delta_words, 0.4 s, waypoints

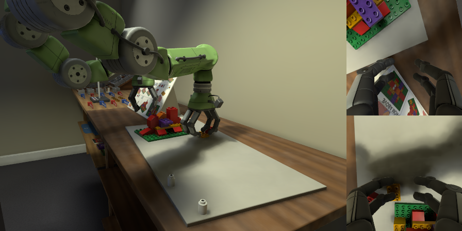R 95 245 751, 0 100 0, -82 -1 -57, 35, tips 18 -26 131, 18 26 130, -18 26 131, -18 -26 131. L -125 193 964, 0 100 0, -100 0 7, 42, tips 18 29 147, 18 -29 146, -18 -29 146, -18 28 146. Base. Camera 1018, 0 23 97, 100 0 0

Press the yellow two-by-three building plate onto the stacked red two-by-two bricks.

R down 11 near 1 tipaway 0t500500500i500500500m500500500r500500500 L right 0 open 1t500500500i500500500m500500500r500499500 B500500500
